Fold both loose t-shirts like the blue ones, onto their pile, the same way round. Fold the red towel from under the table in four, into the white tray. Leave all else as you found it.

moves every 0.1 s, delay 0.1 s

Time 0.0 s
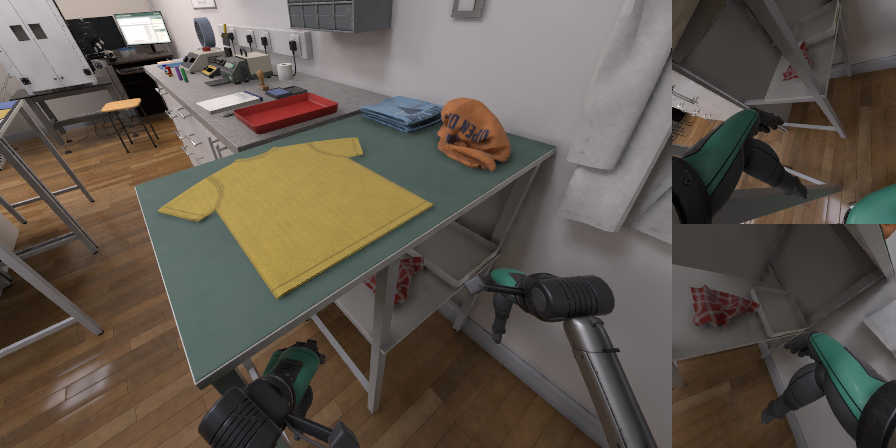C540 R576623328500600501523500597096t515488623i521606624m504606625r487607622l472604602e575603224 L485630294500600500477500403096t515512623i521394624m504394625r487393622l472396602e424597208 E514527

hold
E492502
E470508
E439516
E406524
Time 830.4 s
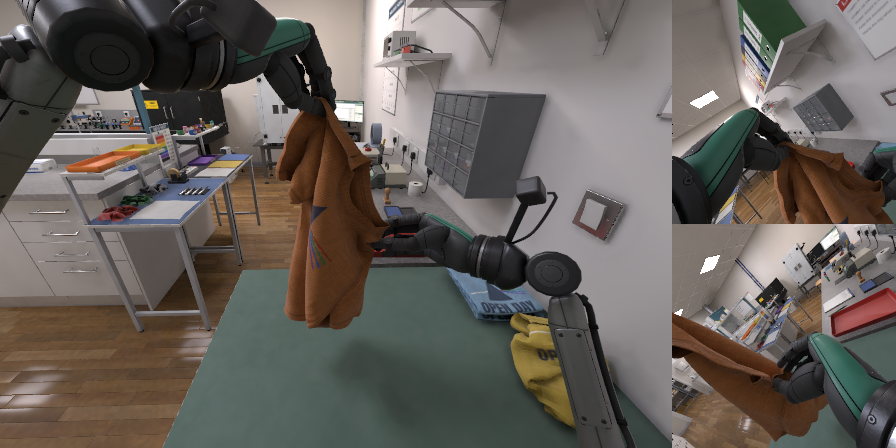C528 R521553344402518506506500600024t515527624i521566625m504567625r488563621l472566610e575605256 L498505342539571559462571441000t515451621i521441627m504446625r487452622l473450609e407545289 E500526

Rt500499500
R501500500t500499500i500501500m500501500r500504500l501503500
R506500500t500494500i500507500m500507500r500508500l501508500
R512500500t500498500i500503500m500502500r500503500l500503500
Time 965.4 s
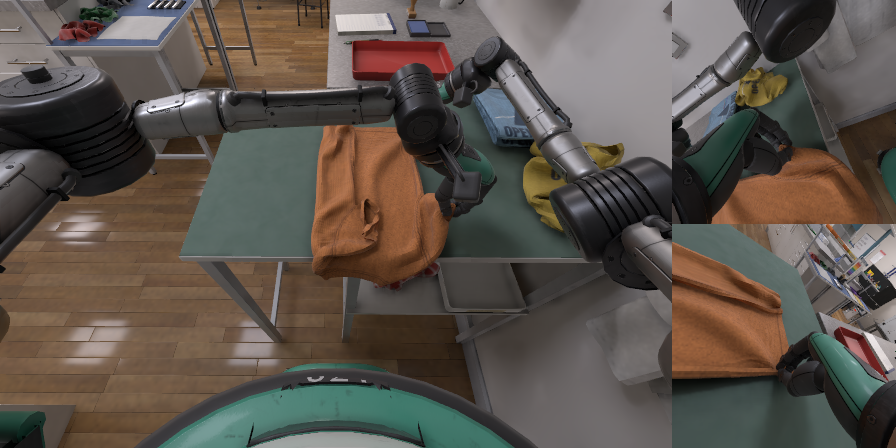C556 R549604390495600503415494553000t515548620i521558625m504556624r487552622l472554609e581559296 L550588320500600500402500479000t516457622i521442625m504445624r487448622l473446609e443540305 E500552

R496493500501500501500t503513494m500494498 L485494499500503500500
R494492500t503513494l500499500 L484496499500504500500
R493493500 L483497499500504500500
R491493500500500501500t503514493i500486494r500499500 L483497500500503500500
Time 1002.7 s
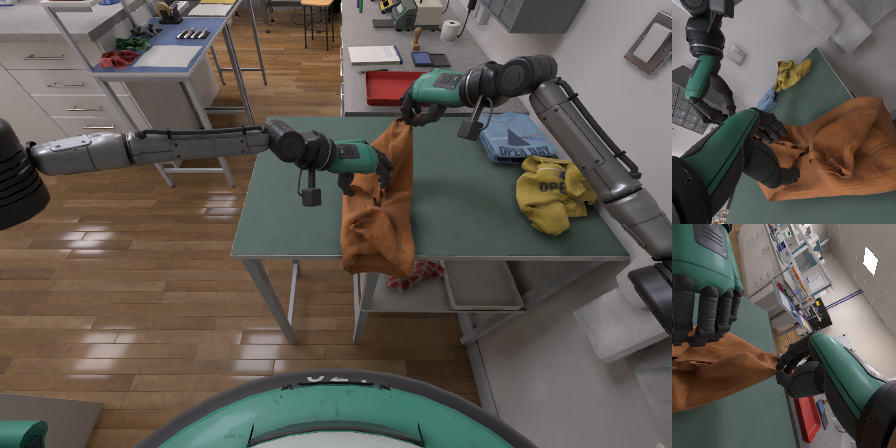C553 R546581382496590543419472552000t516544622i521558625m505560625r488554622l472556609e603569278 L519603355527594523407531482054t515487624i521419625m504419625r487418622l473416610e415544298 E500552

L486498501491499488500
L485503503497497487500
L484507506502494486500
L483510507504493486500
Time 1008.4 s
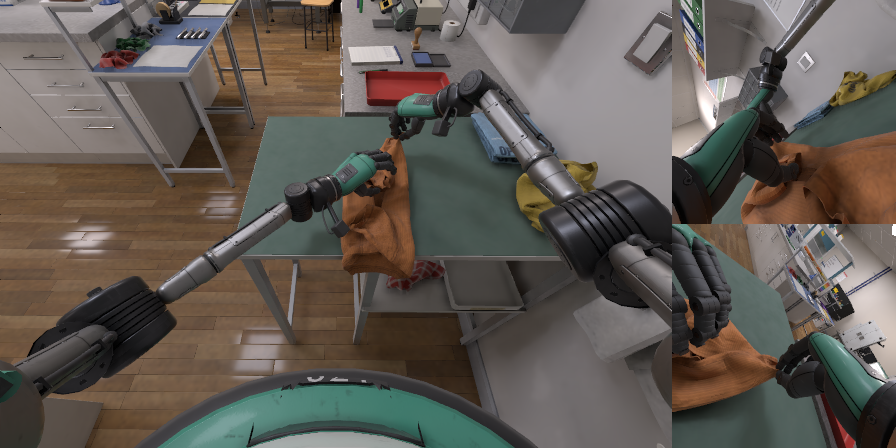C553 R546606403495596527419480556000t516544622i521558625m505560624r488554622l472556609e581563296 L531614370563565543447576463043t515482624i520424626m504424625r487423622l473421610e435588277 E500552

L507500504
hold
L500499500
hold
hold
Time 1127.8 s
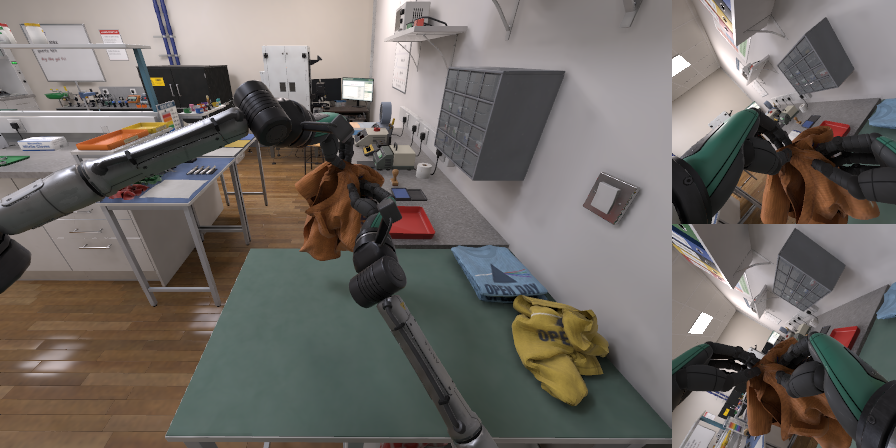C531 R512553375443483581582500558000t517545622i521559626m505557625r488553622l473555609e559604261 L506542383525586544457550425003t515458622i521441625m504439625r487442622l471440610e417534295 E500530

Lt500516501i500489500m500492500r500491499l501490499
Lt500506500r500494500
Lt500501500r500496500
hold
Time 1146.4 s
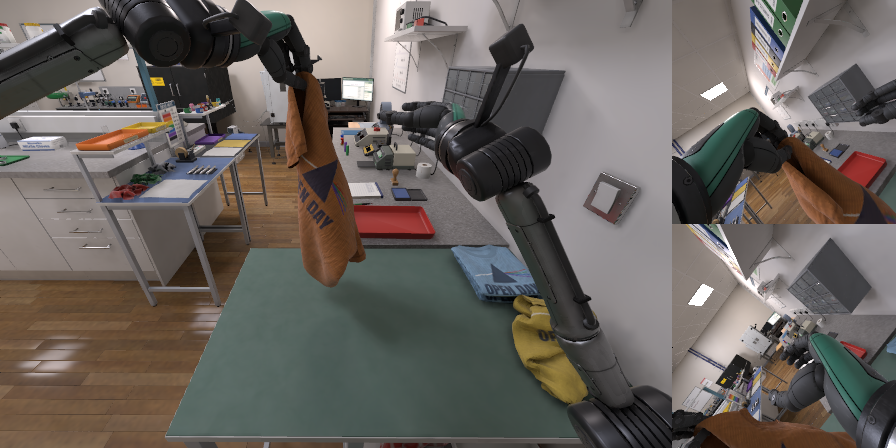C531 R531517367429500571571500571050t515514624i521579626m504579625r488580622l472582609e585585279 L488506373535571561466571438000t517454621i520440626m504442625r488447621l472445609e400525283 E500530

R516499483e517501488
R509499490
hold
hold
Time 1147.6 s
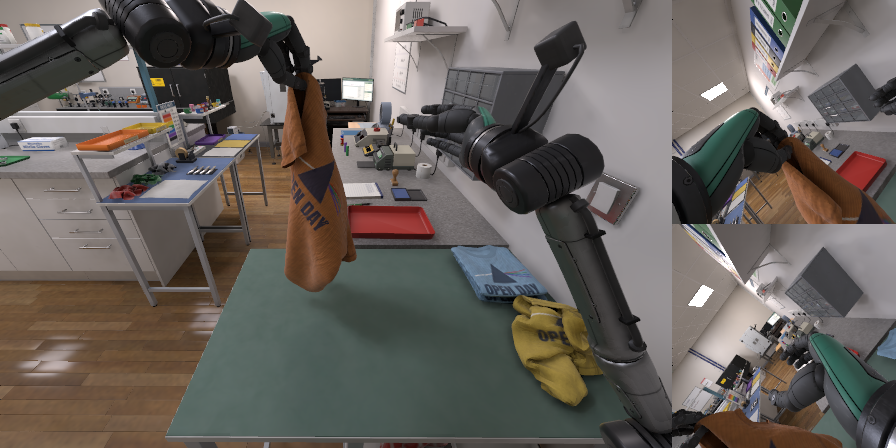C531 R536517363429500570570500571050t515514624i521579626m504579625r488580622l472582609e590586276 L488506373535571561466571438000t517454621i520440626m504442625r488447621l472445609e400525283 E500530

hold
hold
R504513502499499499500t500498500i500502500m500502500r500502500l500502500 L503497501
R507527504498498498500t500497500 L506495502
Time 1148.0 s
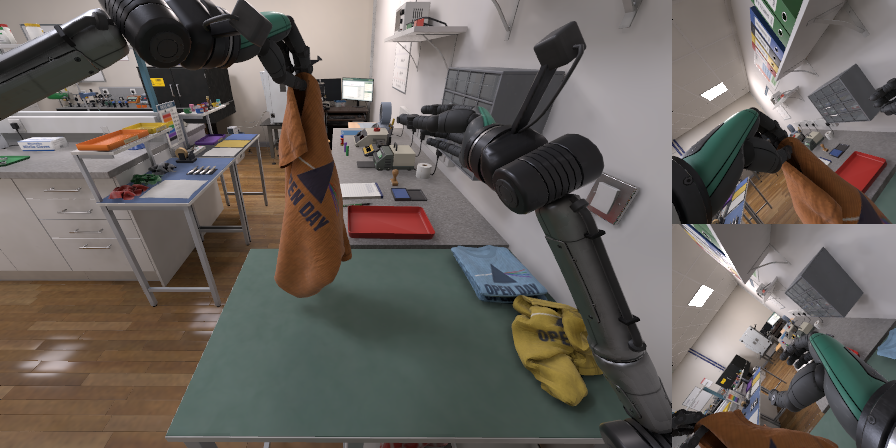C531 R536517363429500570570500571050t515514624i521579626m504579625r488580622l472582609e590586276 L489506373535571561466571438000t517454621i520440626m504442625r488447621l472445609e400525283 E500530

R509532504498498498500i500502500m500502500 L509494502
R510532504498498498500 L509494502
R509531504498498498500e513507479 L509493502
R508531504498498498500e513505480 L508493502
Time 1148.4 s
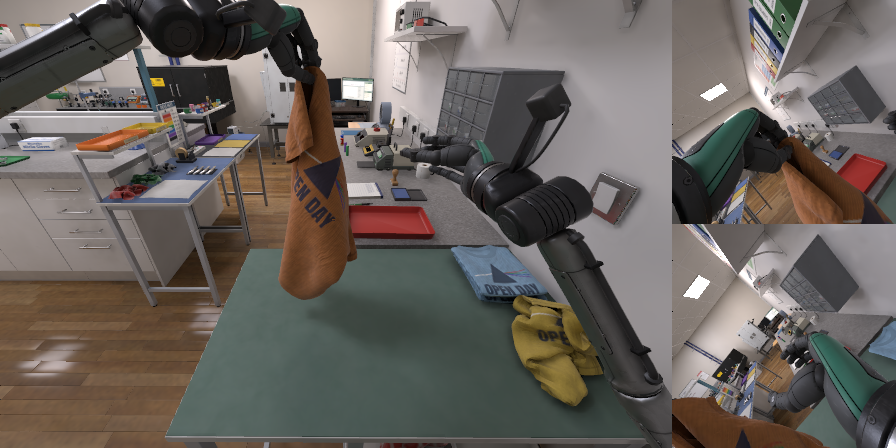C531 R540533365427505568568500574055t515512624i521581626m504582625r488582622l472584609e595591265 L492503374535571561465571438000t517454621i520440626m504442625r488447621l472445609e404523286 E500530

R508532504498497498500e511504480 L507494502
R508532504498497498500e510503481 L507494502
R509531505498498498500e509502483 L508494502
R508529504498498498500e508502485 L508494501
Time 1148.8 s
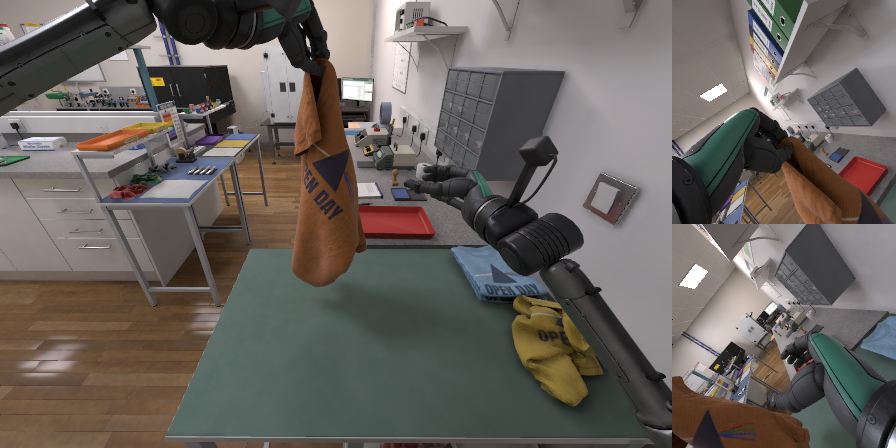C531 R543546367424509565565500576055t515512624i521581626m504582625r488582622l472584609e599592259 L496501375535571561466571438000t517454621i520440626m504442625r488447621l472445609e406522287 E500530

R505518502e505501491
L501499500
hold
L499499500
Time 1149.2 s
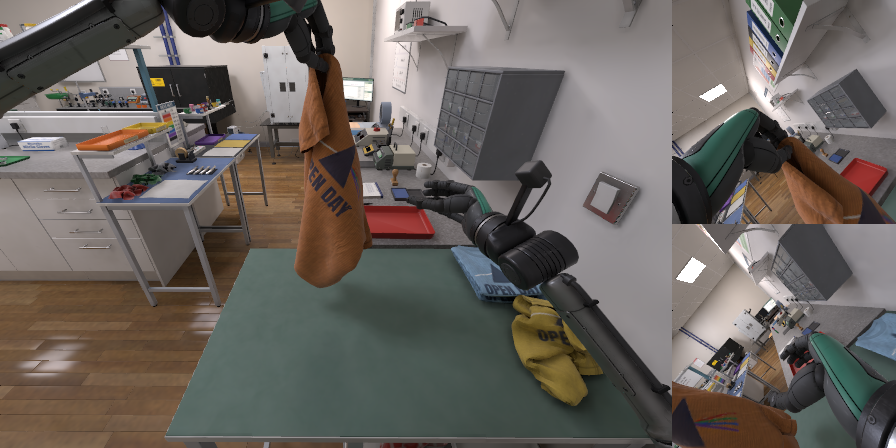C531 R545552368424510564564500577055t515512624i521582625m504582625r488582622l472584609e601592255 L497500375535571561465571438000t517454621i520440626m504442625r488447621l472445609e408521288 E500530

hold
hold
R500500500
hold
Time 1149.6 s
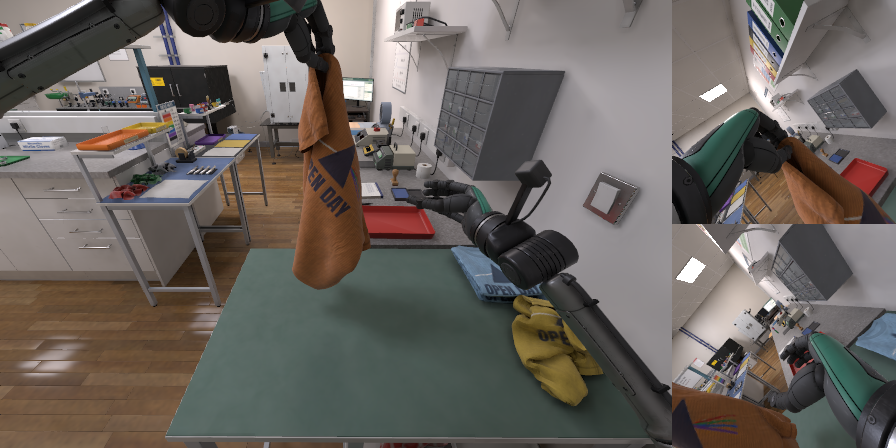C531 R545552368424510564564500577055t515512624i521582626m504582625r488582622l472584609e601592255 L497500375535571561466571438000t517454621i520440626m504442625r488447621l472445609e408521288 E500530

R499500500
hold
hold
hold
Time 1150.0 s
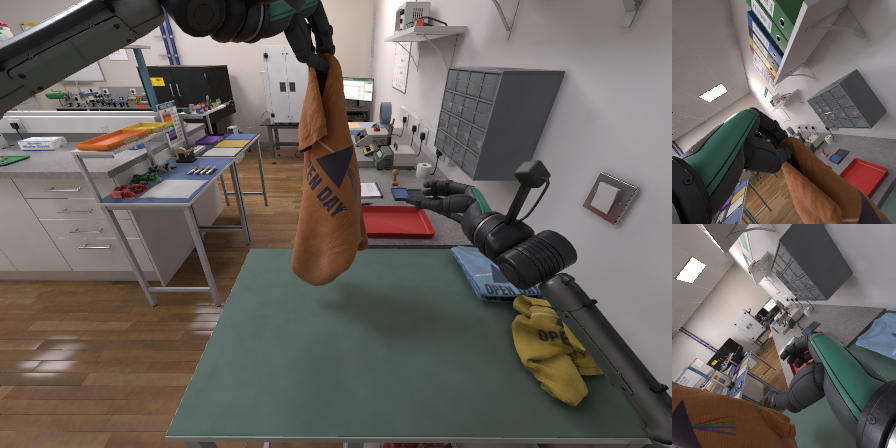C531 R544552368424510564564500577055t515512624i521582626m504582625r488582622l472584609e601592255 L497500375535571561466571438000t517454621i520440626m504442625r488447621l472445609e408521288 E500530

hold
hold
hold
hold
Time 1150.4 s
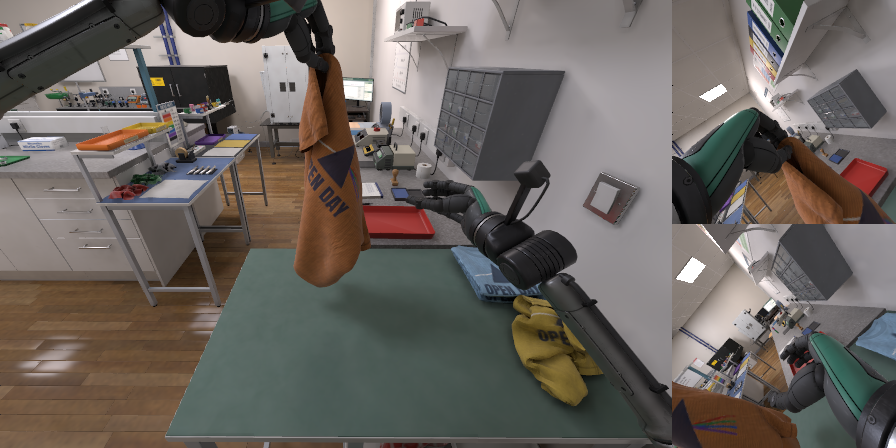C531 R544552368424510564564500577055t515512624i521582626m504582625r488582622l472584609e601592255 L497500375535571561466571438000t517454621i520440626m504442625r488447621l472445609e408521289 E500530

hold
hold
hold
hold
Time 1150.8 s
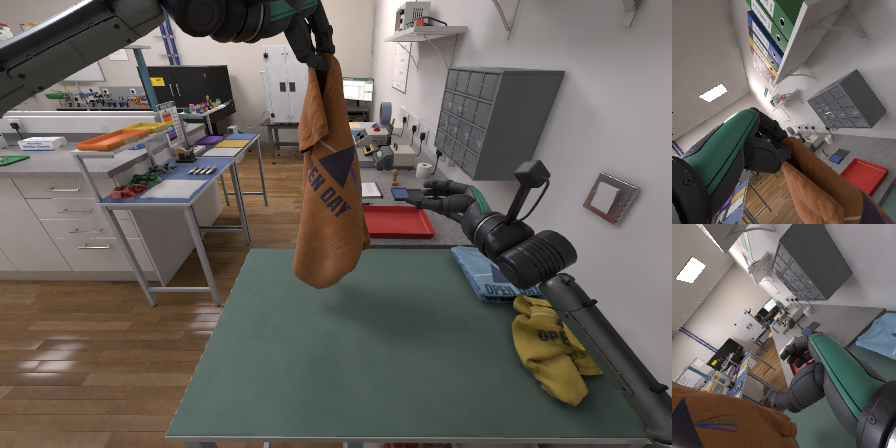C531 R544552368424510564564500577055t515512624i521582625m504582625r488582622l472584609e601592255 L497500375535571561466571438000t517454621i520440626m504442625r488447621l472445609e408521288 E500530

hold
hold
hold
hold
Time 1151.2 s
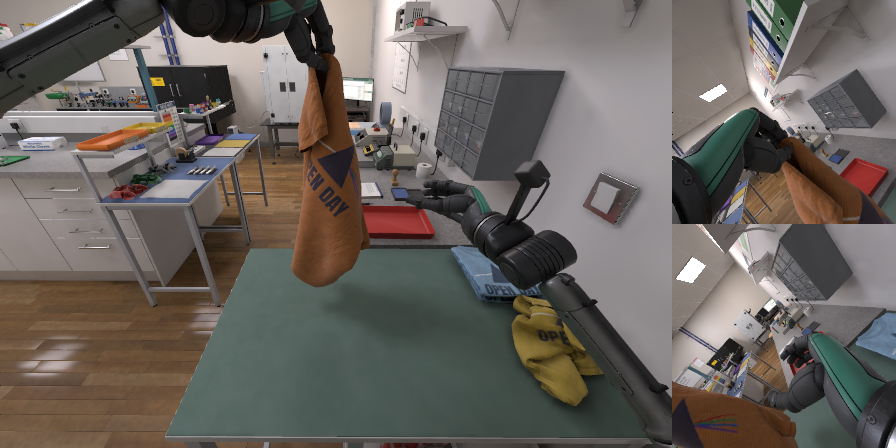C531 R544552368424510564564500577055t515512624i521582626m504582625r488582622l472584609e601592255 L497500375535571561466571438000t517454621i520440626m504442625r488447621l472445609e408521288 E500530

hold
hold
hold
hold
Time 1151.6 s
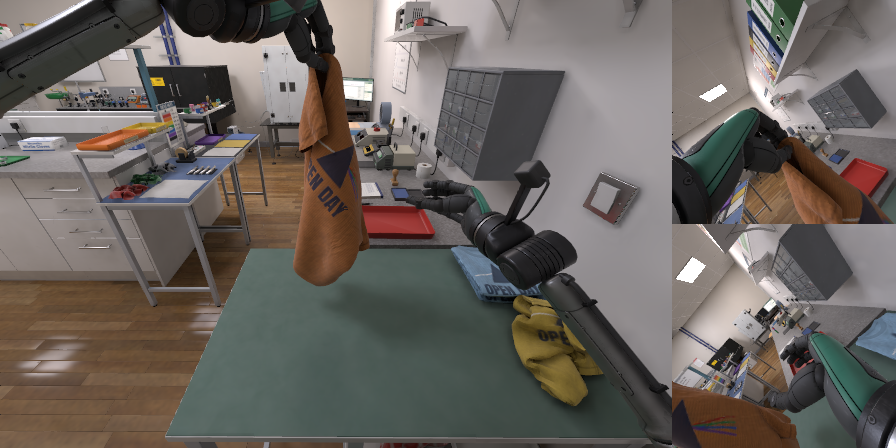C531 R544552368424510564564500577055t515512624i521582625m504582625r488582622l472584609e601592255 L497500375535571561466571438000t517454621i520440626m504442625r488447621l472445609e408521288 E500530

hold
hold
hold
hold
hold
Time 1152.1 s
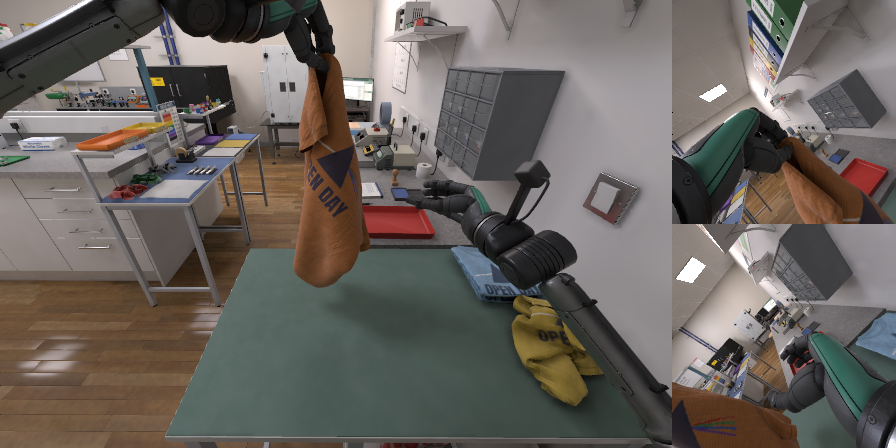C531 R544552368424510564564500577055t515512624i521582626m504582625r488582622l472584609e601592255 L497500375535571561466571438000t517454621i520440626m504442625r488447621l472445609e408521288 E500530

hold
hold
hold
hold
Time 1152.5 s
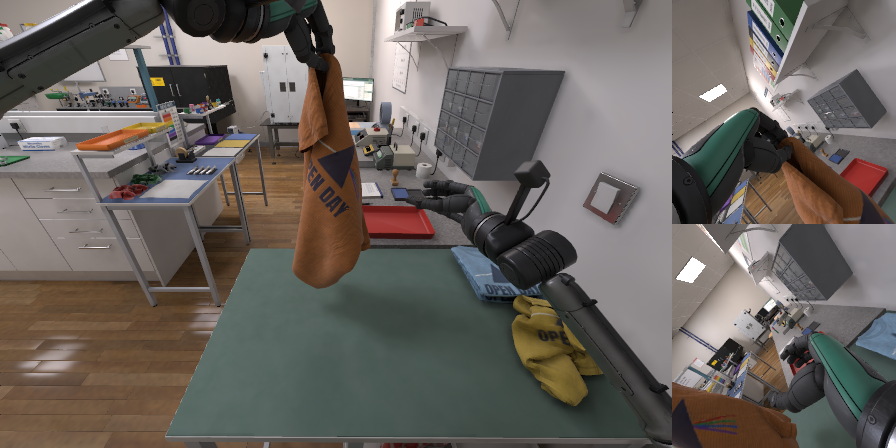C531 R544552368424510564564500577055t515512624i521582625m504582625r488582622l472584609e601592255 L497500375535571561466571438000t517454621i520440626m504442625r488447621l472445609e408521288 E500530

hold
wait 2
Re492506500
Re481514499
Re473518499
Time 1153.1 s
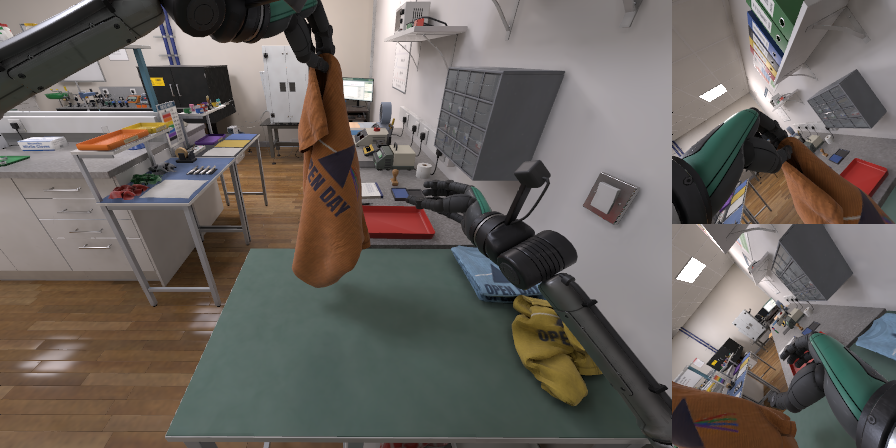C531 R544552368424510564564500577055t515512624i521582626m504582625r488582622l472584609e600593255 L497500375535571561466571438000t517454621i520440626m504442625r488447621l472445609e408521289 E500530

Re469517499
R499499500e467516500
Re468514500
Re479509500
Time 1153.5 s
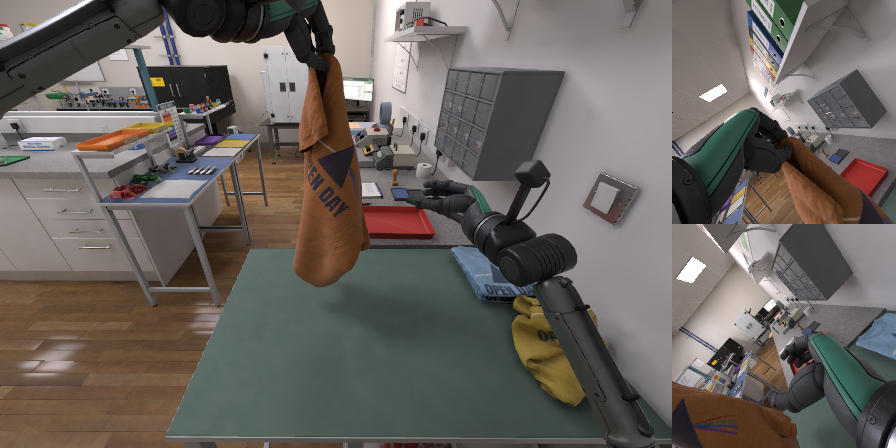C531 R544552368424510564564500577055t515512624i521582625m504582625r488582622l472584609e584602255 L497500375535571561466571438000t517454621i520440626m504442625r488447621l472445609e408521289 E500530

hold
hold
hold
hold
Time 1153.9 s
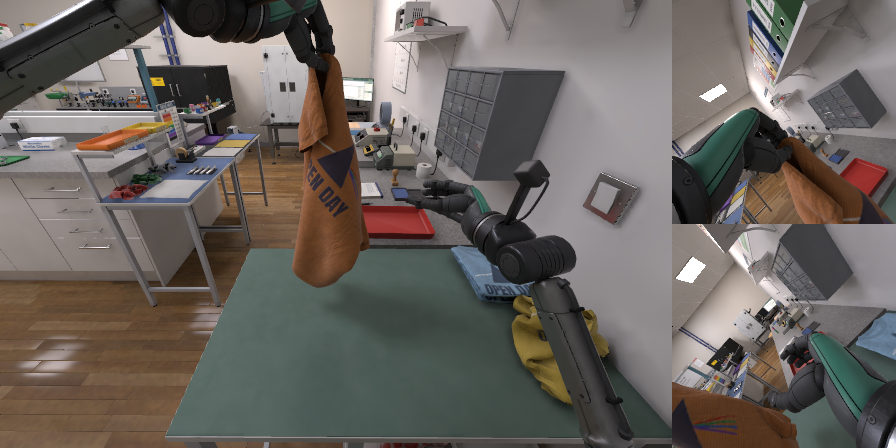C531 R544552368424510564564500577055t515512624i521582625m504582625r488582622l472584609e582603255 L497500375535571561466571438000t517454621i520440626m504442625r488447621l472445609e408521289 E500530

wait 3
R500501498500499500500 L500501497500506500500
R499503496500498500500 L499501494500513500500
R499504495500497500500 L498501493500515500500
R499504496500497500500 L498500493500515500500
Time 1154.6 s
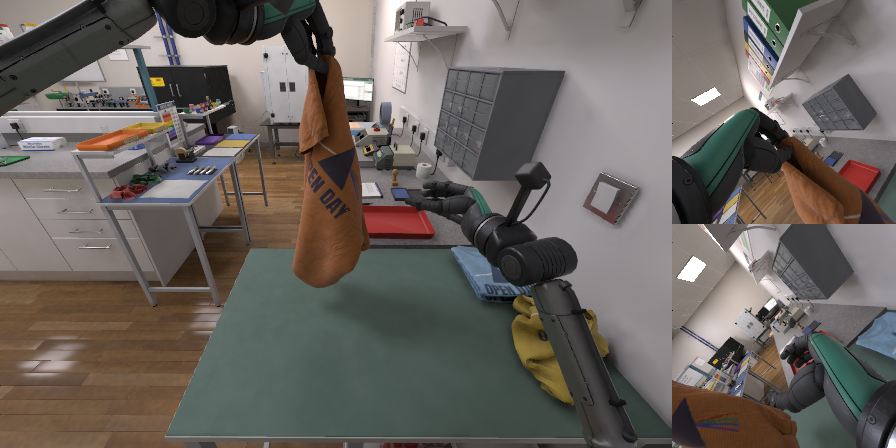C531 R544553367423510563563500578055t515512624i521582626m504582625r488582622l472584609e582603254 L497500374541571558460571442000t517454621i520440626m504442625r488447621l472445609e407522288 E500530

R499504496500497500500 L498500493500515500500
R499504496500498500500 L499500493500515500500
R499503496500498500500 L500501494500515500500
R499503496500497500500 L500501494500515500500
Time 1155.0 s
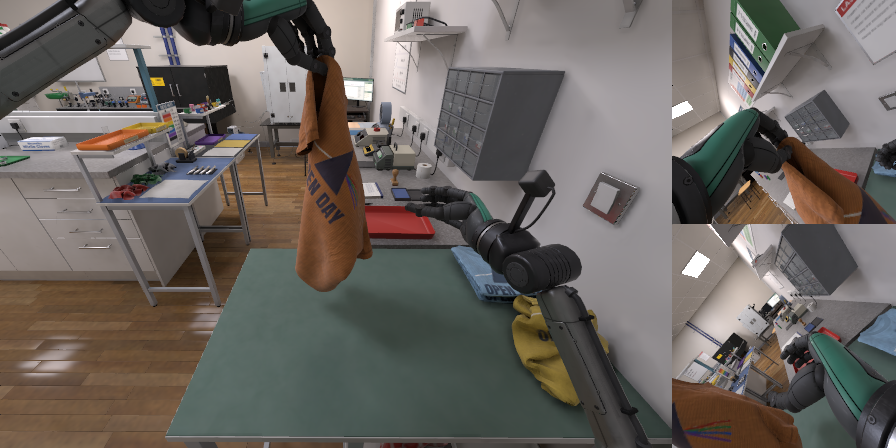C531 R543555365420510560560500580055t515512624i521582626m504582625r488582622l472584609e585603251 L497500371552571548448571452000t517454621i520440626m504442625r488447621l472445609e405526288 E500530

R499504496500497500500 L499501494500515500500
R500504496500498500500 L499501493500516500500
R500504496500498500500 L500501493500516500500
R499503496500497500500 L500501494500515500500
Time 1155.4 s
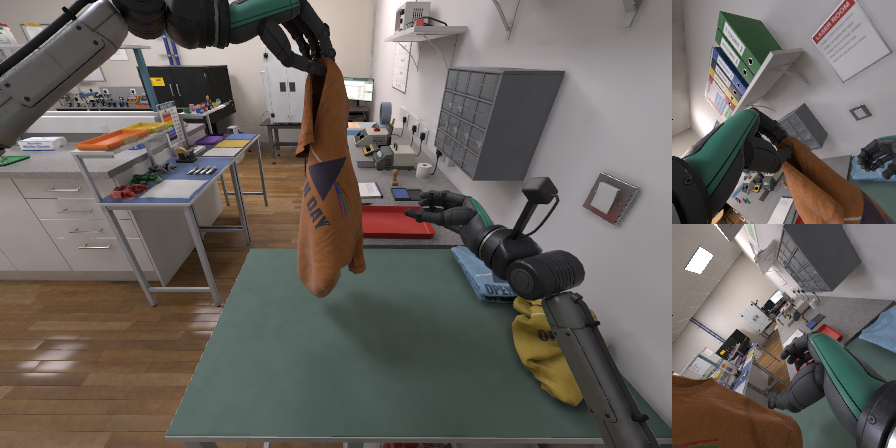C531 R543557363418510556557500582055t515512624i521582625m504582625r488582622l472584609e588602249 L497501367563571533437571467000t517454621i520440626m504442625r488447621l472445609e410532292 E500530

R499503496500497500500 L499500494500515500500
R499504496500497500500 L499500493500515500500
R499504496500497500500 L500501493500515500500
R499504495500498500500 L500501494500515500500e514496506
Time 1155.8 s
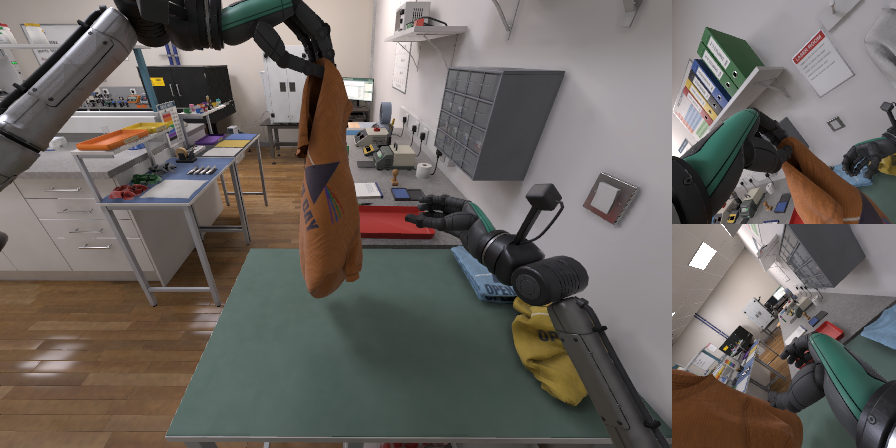C531 R542558362416510553553500585055t515512624i521582625m504582625r488582622l472584609e590602247 L497501364568570520432571481000t517454621i520440626m504442625r488447621l472445609e414534294 E500530

R499504495500498500500 L500501494500515500500
R499503496500497500500 L500500494500513500500
R499502498 L500500496500508500500
hold
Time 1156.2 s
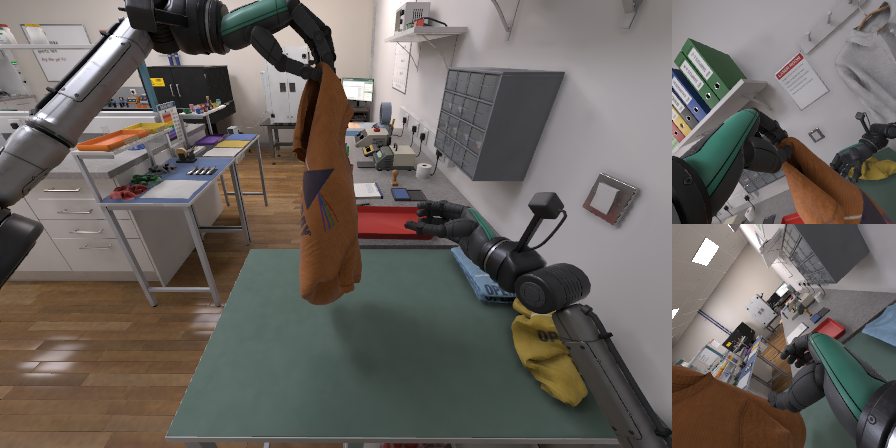C531 R542560360414510550550500587055t515512624i521582625m504582625r488582622l472584609e592601245 L497502361571570505430571496000t517454621i520440626m504443625r488447621l472445609e421533297 E500530

hold
hold
L500500500
hold
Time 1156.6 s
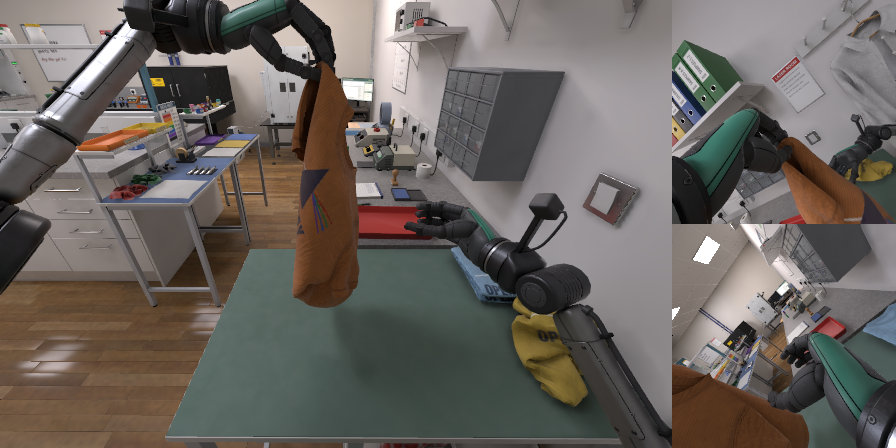C531 R542560360414510549550500587055t515512624i521582625m504582625r488582622l472584609e593601245 L497502361571570503430571498000t517454621i520440626m504443625r488447621l472445609e422532298 E500530

hold
hold
hold
hold
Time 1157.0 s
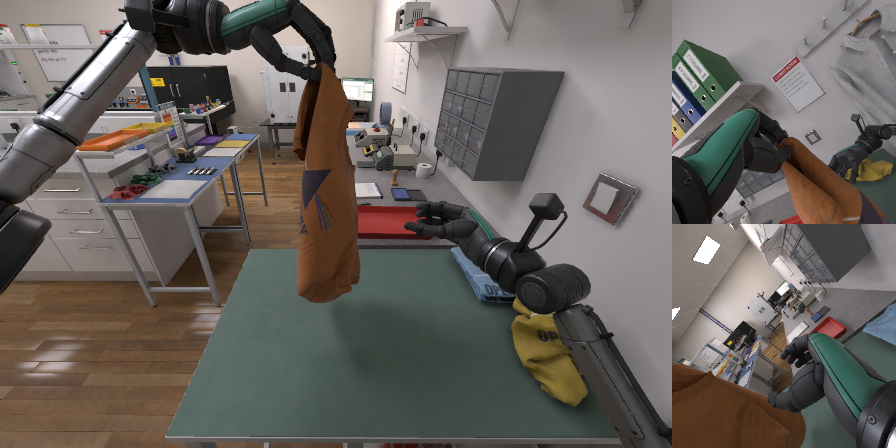C531 R542560360414510549550500587055t515512624i521582625m504582625r488582622l472584609e592601245 L497502361571570503430571498000t517454621i520440626m504443625r488447621l472445609e422532298 E500530

hold
hold
hold
hold
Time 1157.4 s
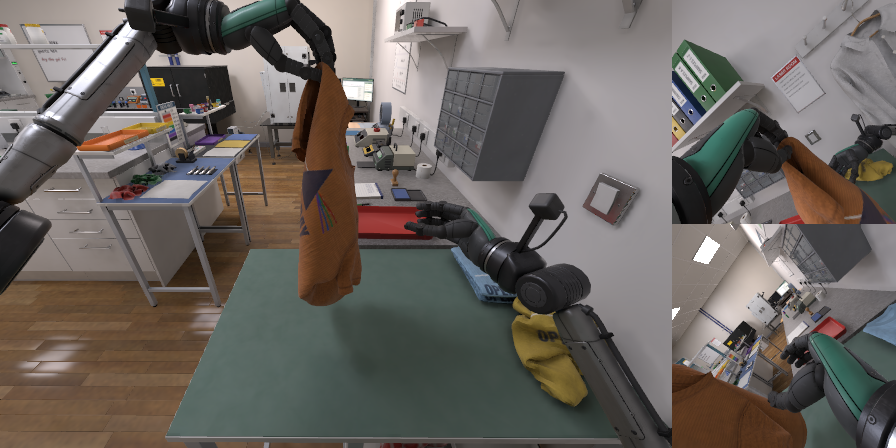C531 R542560360414510549550500587055t515512624i521582626m504582625r488582622l472584609e593601245 L497502361571570503430571498000t517454621i520440626m504443625r488447621l472445609e422532298 E500530

hold
hold
hold
hold
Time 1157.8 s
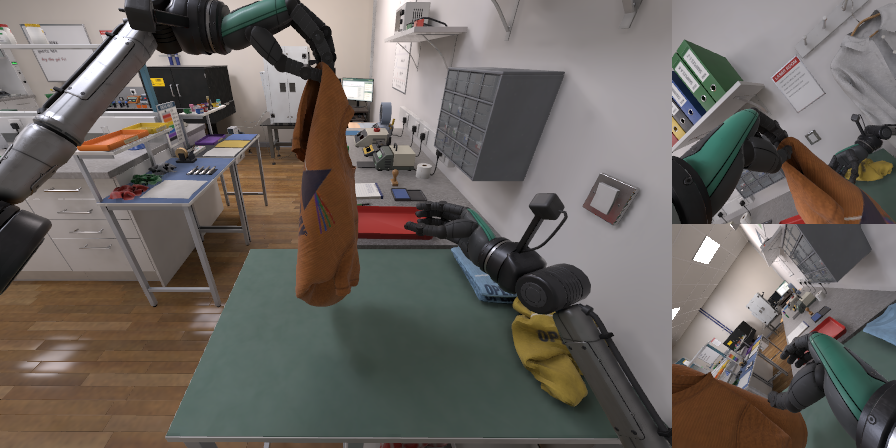C531 R542560360414510549550500587055t515512624i521582626m504582625r488582622l472584609e593601245 L497502361571570503430571498000t517454621i520440626m504443625r488447621l472445609e422532298 E500530

hold
hold
hold
hold
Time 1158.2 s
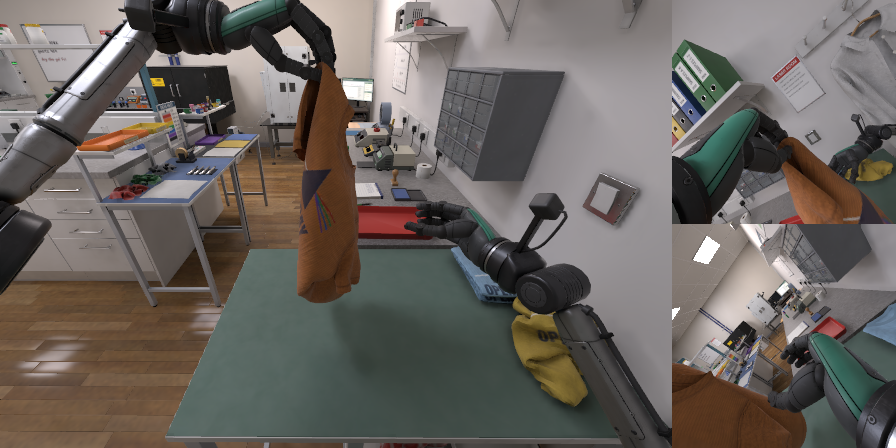C531 R542560360414510549550500587055t515512624i521582625m504582625r488582622l472584609e592601245 L497502361571570503430571498000t517454621i520440626m504443625r488447621l472445609e422532298 E500530

hold
hold
hold
hold
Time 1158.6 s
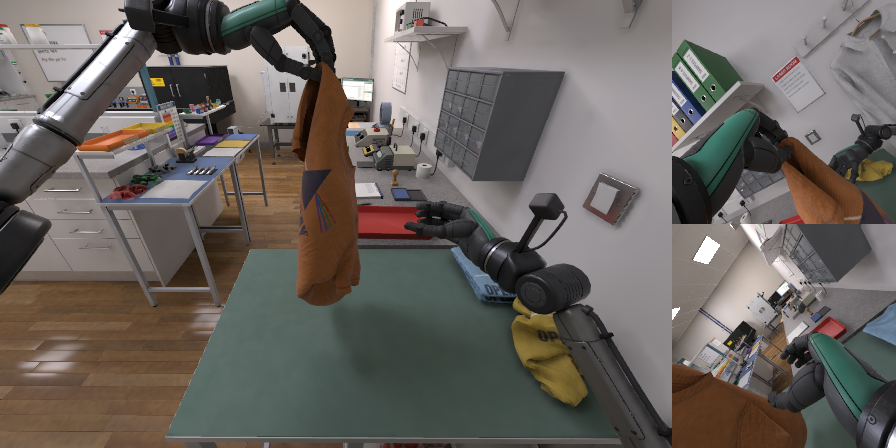C531 R542560360414510549550500587055t515512624i521582625m504582625r488582622l472584609e593601245 L497502361571570503430571498000t517454621i520440626m504443625r488447621l472445609e422532298 E500530

hold
hold
hold
hold
hold
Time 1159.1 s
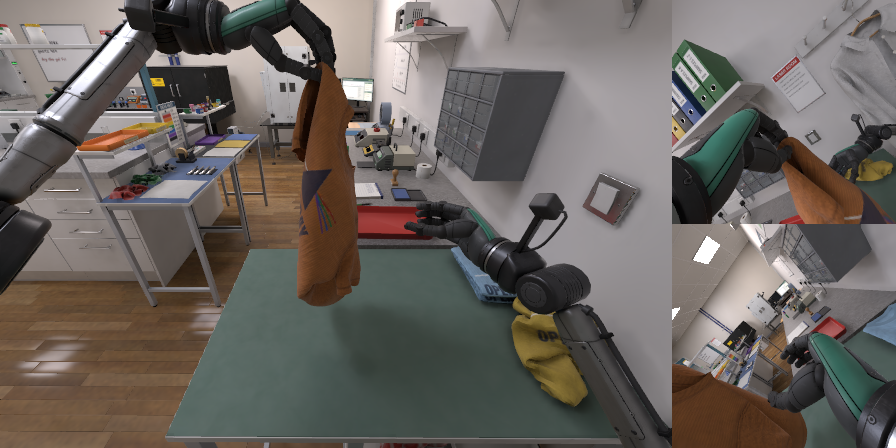C531 R542560360414510549550500587055t515512624i521582626m504582625r488582622l472584609e593601245 L497502361571570503430571498000t517454621i520440626m504443625r488447621l472445609e422532298 E500530

hold
hold
hold
hold
R499500499500493500500t500502500r500499500l501499500 L499499495500502500500
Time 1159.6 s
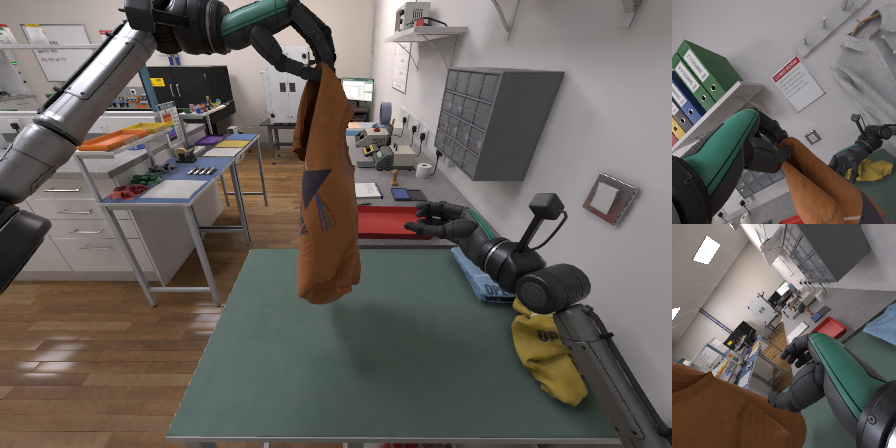C531 R542560360414510549550500587055t515512624i521582625m504582625r488582622l472584609e593601245 L497502361571570503430571498000t517454621i520440626m504443625r488447621l472445609e422532298 E500530

R499500498500486500500t501506500i500497500m500498500 L498499490501503500500
R500500497500484500500t500501500i501500500m500499500 L498500489502503500500
R500500497500484500500i500499500 L498500489502503500500
R500500498500484500500t500498500 L497500488501503500500
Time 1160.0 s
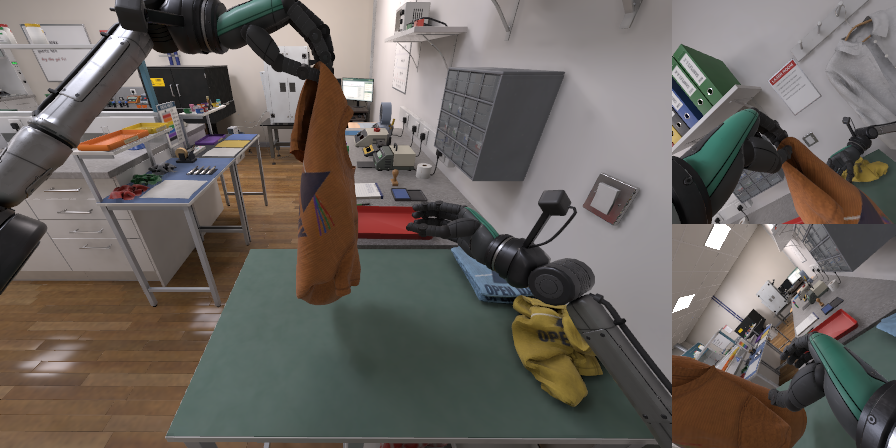C531 R541561358406511532532500595051t515515624i521580626m504580625r488581622l473583609e606591247 L496502357571570502430571502000t517454621i520440626m504443625r488447621l472445609e420534297 E500530

R499500498500484500500 L497500488501503500500
R498499498500484500500 L497499489502503500500
R498499498500484500500 L497499489502503500500
R498499497500484500500 L498500489501503500500
